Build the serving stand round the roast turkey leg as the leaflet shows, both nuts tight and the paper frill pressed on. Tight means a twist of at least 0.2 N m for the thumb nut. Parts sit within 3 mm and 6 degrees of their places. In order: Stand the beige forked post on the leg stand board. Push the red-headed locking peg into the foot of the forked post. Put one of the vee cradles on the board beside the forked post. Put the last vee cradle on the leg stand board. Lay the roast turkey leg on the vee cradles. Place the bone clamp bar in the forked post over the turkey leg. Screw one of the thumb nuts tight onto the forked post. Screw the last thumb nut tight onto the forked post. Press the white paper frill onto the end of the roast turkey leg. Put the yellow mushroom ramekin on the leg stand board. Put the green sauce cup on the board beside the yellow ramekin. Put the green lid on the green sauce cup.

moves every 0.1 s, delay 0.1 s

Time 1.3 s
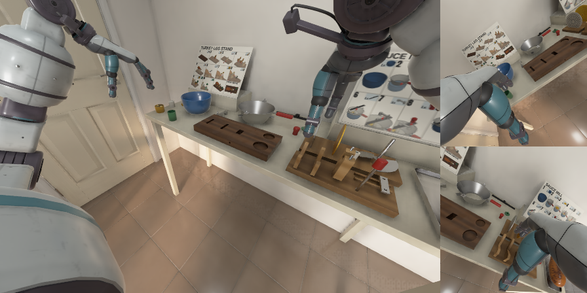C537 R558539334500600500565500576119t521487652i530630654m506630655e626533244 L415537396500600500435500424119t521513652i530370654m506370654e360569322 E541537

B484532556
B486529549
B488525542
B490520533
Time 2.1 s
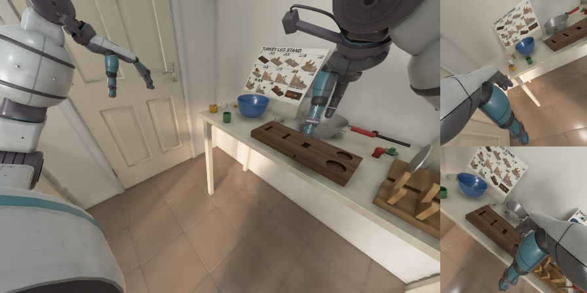C537 R558539334501600500565500576119t521487652i530630654m506630655e624533248 L415537396500600500435500424119t521514652i530370654m506370654e356569321 E541537

hold
hold
hold
hold
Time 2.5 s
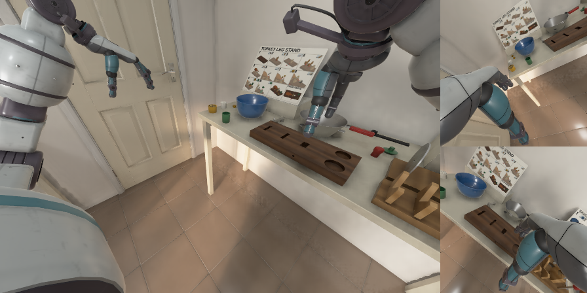C537 R558539334500600500565500576119t521487652i530630654m506630655e623533248 L415537396500600500435500424119t521514652i530370654m506370654e355569321 E541537

hold
hold
hold
hold
E497500
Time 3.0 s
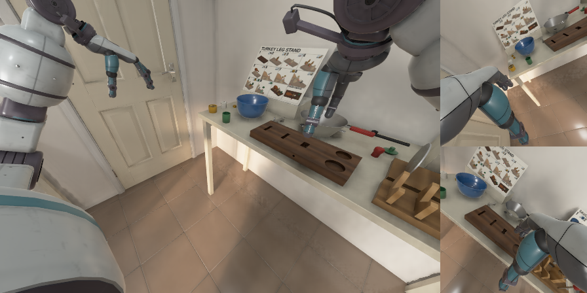C537 R558539334500600500565500576119t521487652i530630654m506630655e623533248 L415537396500600500435500424119t521514652i530370654m506370654e355569321 E541537

E479500
E448500
E413500
E386500
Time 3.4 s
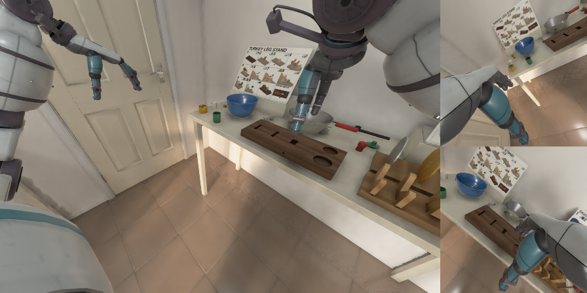C537 R547539339500600500557500582119t521487652i530630654m506630655e620533261 L398537386500600500443500418119t521514652i530370654m506370654e347569305 E535537

E376500
E385500
E413500
hold
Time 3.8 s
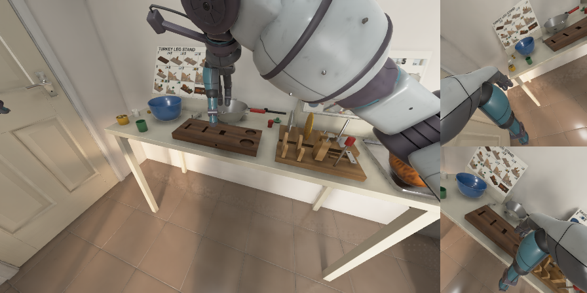C537 R490539349500600500513500599119t521487652i530630654m506630655e591533314 L336537322500600500487500401119t521514652i530370654m506370654e328569227 E507536

hold
hold
hold
hold
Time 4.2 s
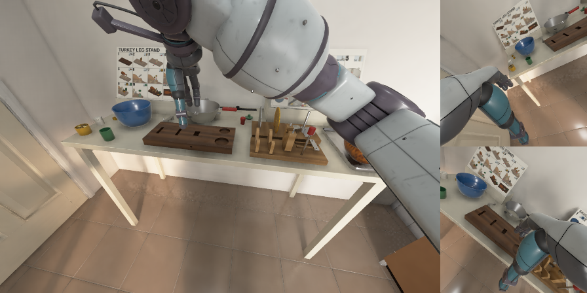C537 R475539347500600500500500600119t521487652i530630654m506630655e580533325 L326537301500600500500500400119t521514652i530370654m506370654e329569206 E500536

hold
hold
hold
Ri501500500
Ri502500500m502500500
Ri503500500m503500500
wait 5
R516503504500501500500t500503501i501494501m500497500e521490494
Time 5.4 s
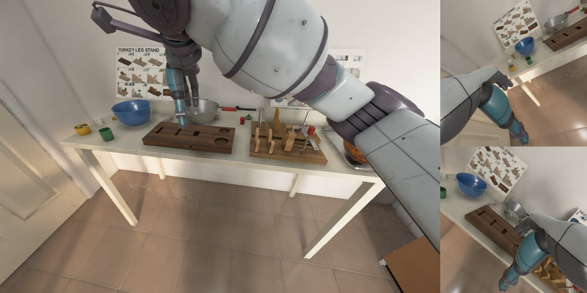C537 R475539347500600500500500600119t521486652i533629654m509630655e580533325 L326537301500600500500500400119t521514652i530370654m506370654e329569205 E500536

R533506509500502500500t500506501i501491501m500493500e546477485
R553508514500503500500t500509501m500491500e567466474
R563509515500504501500i500496500m500490500e573463465
R569512517500504501500t500505500i500496500m500495500e570481463
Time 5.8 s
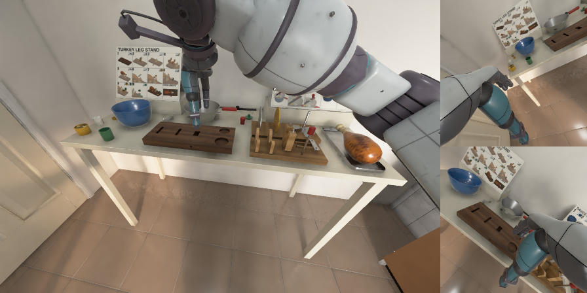C537 R486541350501600500502500600109t522493653i534621655m509623654e595525319 L326537301500600500500500400119t521514652i530370654m506370654e330569205 E500537

R568512517500504501500t500501500i499500500m501500500e564500464
R568514518499504500500t500510501i500496500m500496500e554513467
R567512518500504500500t500502500i500499500m500498500e550516466
R568513518500504500500t500505500i500498500m500497500e547515464
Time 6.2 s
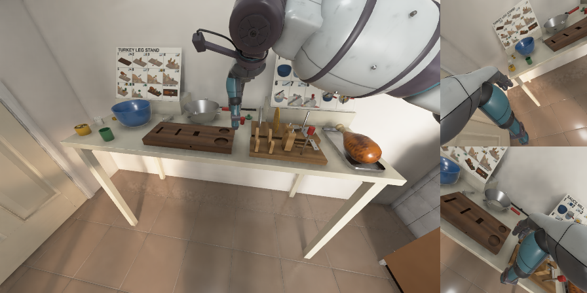C537 R513546357500600500508500600099t522499654i533618655m509618654e620522305 L326537301500600500500500400119t521514652i530370654m506370654e330569205 E500536

R567513517500504500500t500498500m501500500e544515463
R567511517500504500500t500498500m500501500e540511462
R567513517500504500500m500501500
R568513517500504500500
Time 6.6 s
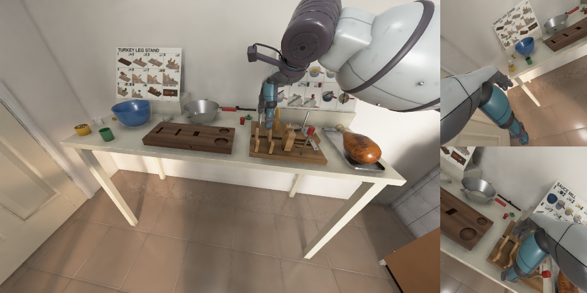C537 R540551364500600500513500599095t522500654i534616655m509616654e638528290 L326537301500600500500500400119t521514652i530370654m506370654e329569205 E500536

R564514516500504500500
R545514512501503499500
R522515506501502499500
R505511502
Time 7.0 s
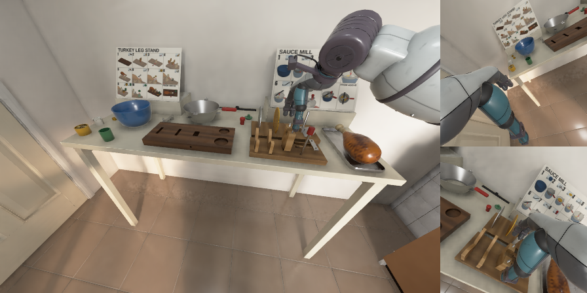C537 R564557371499600500518500598096t521500654i533616655m509617654e649534277 L325537301500600500500500400119t521514652i530370654m506370654e329569205 E500536

R501507501
hold
hold
hold
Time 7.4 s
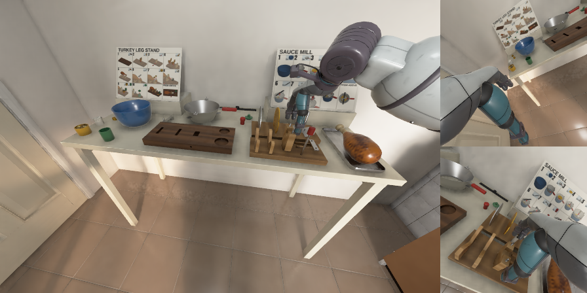C537 R566560371500600500519500598096t522500654i533616655m509617654e650535276 L326537301500600500500500400119t521514652i530370654m506370654e330569205 E500536

hold
hold
R498509501
R498518502
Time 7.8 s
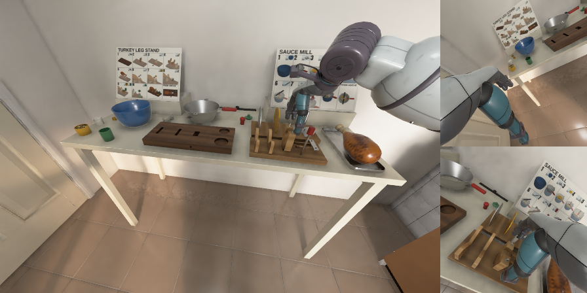C537 R566560371500600500519500598096t522500654i533616655m509617654e650535276 L326537301500600500500500400119t521514652i530370654m506370654e330569205 E500536

R498525501499501500500
R499523501
R499518500
R500512500
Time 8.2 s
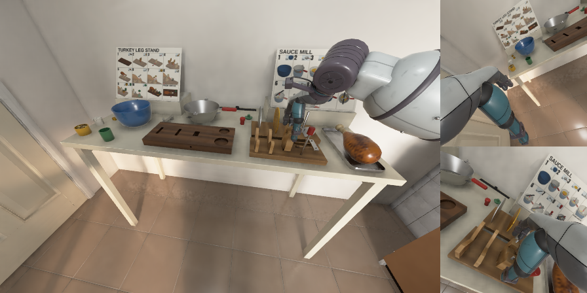C537 R565568372500600500520500598096t522500654i533616655m509617654e650538276 L326537301500600500500500400119t521514652i530370654m506370654e329569205 E500536

R500506500
hold
R500500500
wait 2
Rt500502500i500497500m500497500
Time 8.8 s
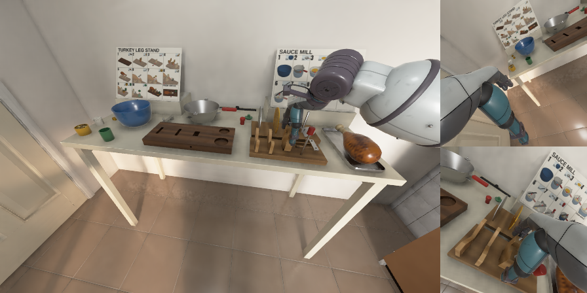C537 R565571372500600500520500598096t521500654i533616655m509617654e650540276 L326537301500600500500500400119t521514652i530370654m506370654e330569205 E500536

Rt500505500i500494500m500493500
Rt500508500i500491500m500490500
Rt500510500i500490500m500489500
Rt500510500i500490500m500489500
Rt500509500i500496500m500495500
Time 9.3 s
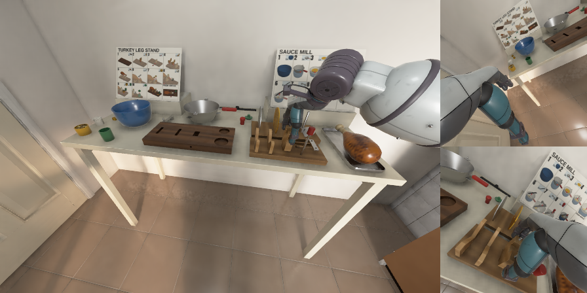C537 R565571372500600500520500598078t522508654i533606655m509606655e650540276 L326537301500600500500500400119t521514652i530370654m506370654e330569205 E500536

Rt500502500i500495500m500499500
Ri500499500m500498500
Rt500507500i500495500m500494499
R500497500t500514499i500493499m500492498
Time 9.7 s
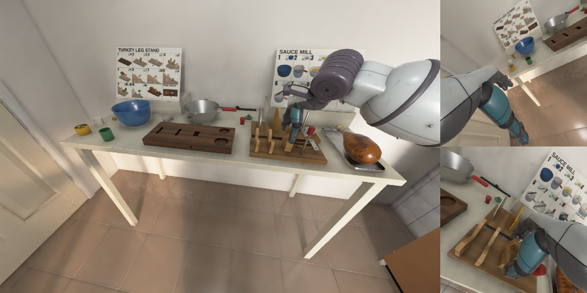C537 R565571372500600500520500598070t522512654i534602655m509602655e650540276 L326537301500600500500500400119t521514652i530370654m506370654e330569205 E500536

R500492500t501515498m500492498
R500483500t501517498i499492499m499491498
R500476500i499491500m499490499
R496465501
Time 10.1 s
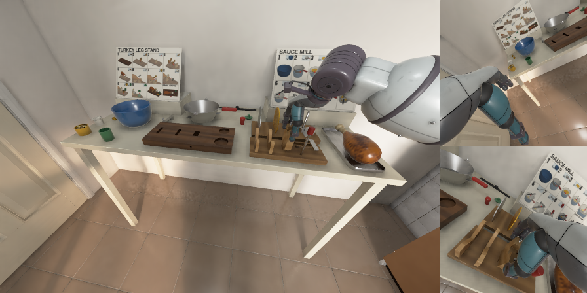C537 R565568372500600500520500598067t522513653i534600654m509601654e650539276 L326537301500600500500500400119t521514652i530370654m506370654e329569205 E500536

R489452502e489479515
R473453506500499500500e480478526
R452472511e468482538
R436494515e459493546
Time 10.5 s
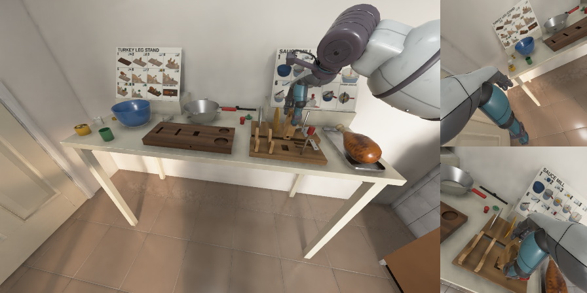C537 R561551373500600500519500598067t522513653i534600655m509600655e646532282 L326537301500600500500500400119t521514652i530370654m506370654e329569206 E500537

R431502518e453494547
R432507517e453497543
R432505517e451497540
R433506516e448499538
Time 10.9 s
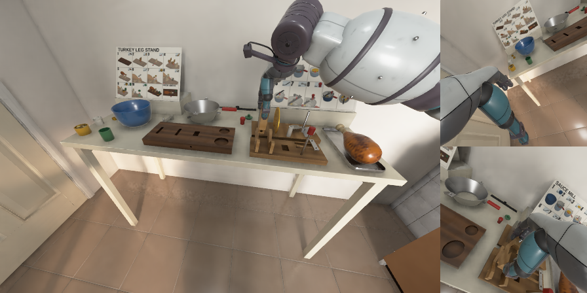C537 R535551379500600499519501598067t522513653i534600655m509600655e628529300 L326537301500600499500499400119t521514652i530370654m506370654e330569205 E500537

R432505516e445496535
R432507516501499500500e445497531
R432506516e443497528
R433506516e442499525
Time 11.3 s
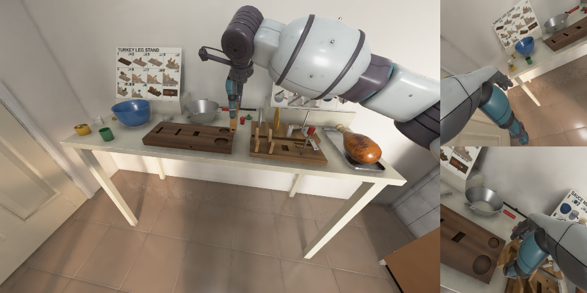C537 R507553386500600499519501598067t522513653i534600655m508600655e606528314 L326537301500600499500499400119t521514652i530370654m506370654e329569205 E500536

R433506517e439496522
R435508516e441499518
R440509515e445501514
R456512511e460505509
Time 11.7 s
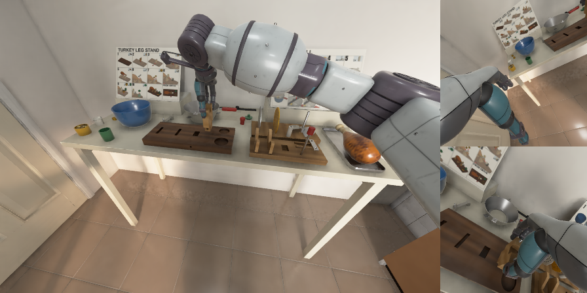C537 R481556392500600499518501598067t522513653i534600655m508600655e581527324 L326537301500600499500499400119t521514652i530370654m506370654e329569205 E500536

R478512506e481505504
R496509502
R503506500
hold
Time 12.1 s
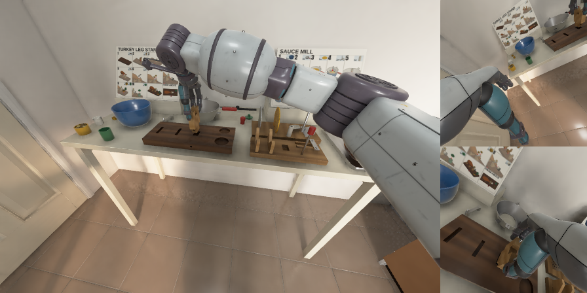C537 R469560395500600500518500598067t522513653i534600655m508600655e570528326 L326537301500600499500499400119t521514652i530370654m506370654e330569205 E500536

hold
R499500500500499500500t499517499i499492499m501491498
hold
hold
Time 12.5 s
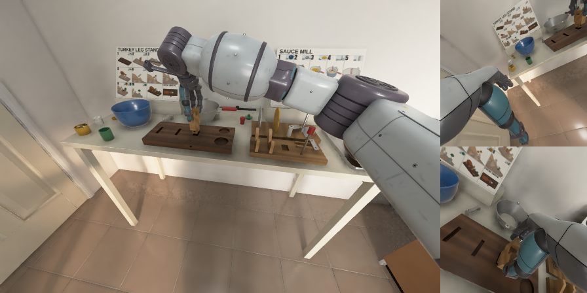C537 R469561395500600500518500598067t522513653i534600655m509600655e571528326 L326537301500600500500500400119t521514652i530370654m506370654e330569205 E500536

hold
hold
R501502503497500501500
R502505506494500501500
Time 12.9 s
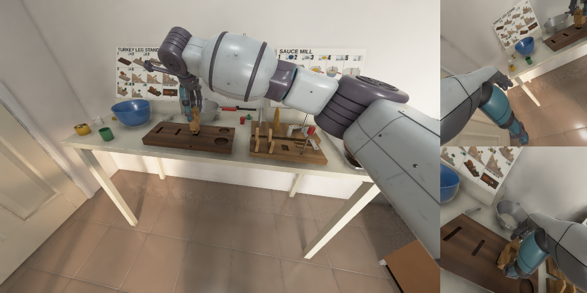C537 R469561395500600500517500599067t521513653i534599655m509600655e571528326 L326537301500600500500500400119t521514652i530370654m506370654e329569205 E500536

R502507506
R501507503498500500500
R500506500
R500505499t501517499
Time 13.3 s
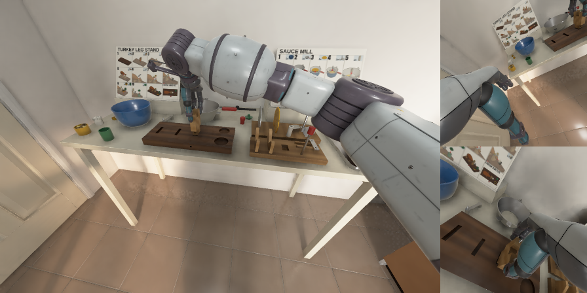C537 R470563396499600494517506598067t521513653i534599655m509600655e570530326 L326537301500600500500500400119t521514652i530370654m506370654e329569205 E500536

R500505499
R500505500
hold
R500505500
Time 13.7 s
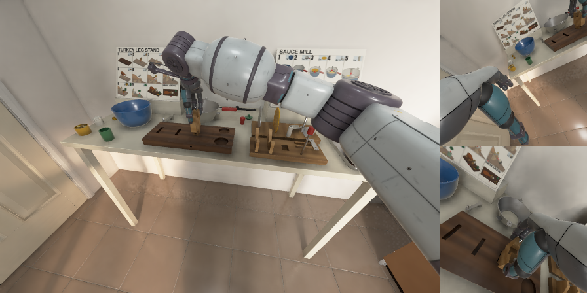C537 R469564397499600495517506598067t521513653i534599655m509600654e570531327 L326537301500600500500500400119t521514652i530370654m506370654e329569206 E500536

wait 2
R500502500
R500500500
R500498500
R500496499t502518499
R500496499
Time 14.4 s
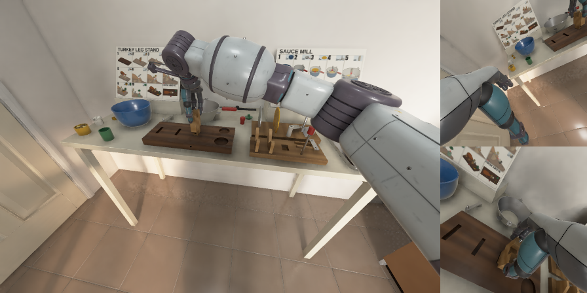C537 R469564396499600494517506598067t521512653i534599655m509600654e570531326 L326537301500600500500500400119t521514652i530370654m506370654e329569205 E500536

R500497500
hold
hold
hold
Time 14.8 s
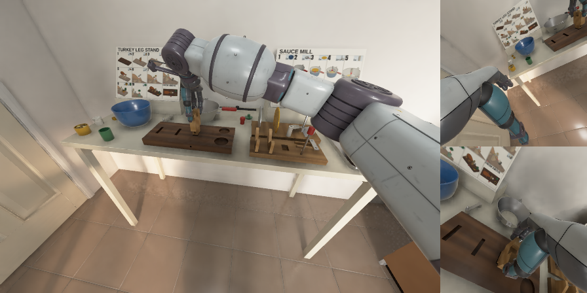C537 R470563397499600494517506598067t522513653i534599655m509600654e570530326 L326537301500600500500500400119t521514652i530370654m506370654e329569205 E500536

R500501499500499500500
R500502499
R500504500500499501500
R500505500
R500505500
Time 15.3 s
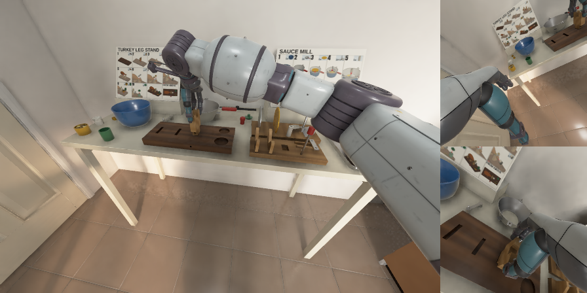C537 R469564396499600494516506599067t522513653i534599655m509600654e570531326 L326537301500600500500500400119t521514652i530370654m506370654e329569205 E500536

R500503500
hold
R500500500
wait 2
R500506500e500499500
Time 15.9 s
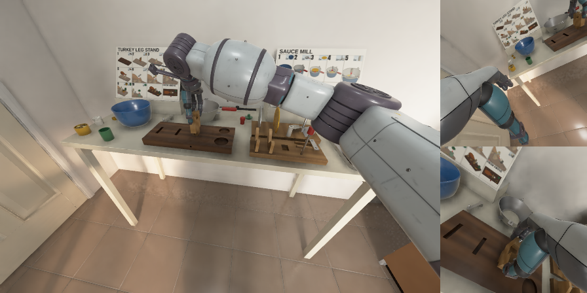C537 R469565396498600494516506599067t522513653i534599655m509600654e571532326 L326537301500600500500500400119t521514652i530370654m506370654e329569205 E500536

R500512500
R500514500t500517499
R500512500t500513499i499494499m500494499
Rt500504500i500498500m500498500
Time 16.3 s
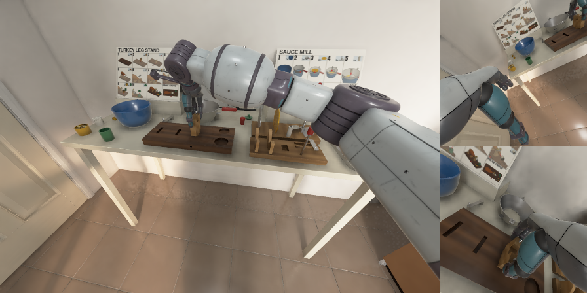C537 R469569396498600494516506599067t522513653i534599655m509600654e571534327 L326537301500600500500500400119t521514652i530370654m506370654e330569205 E500536

Rt500499500i500501500m500501500
hold
Ri500501500m500501500
Rt500499500i500501500m500501500
Rt500497500i500503500m500503500
Rt500494500i500508500m500507500
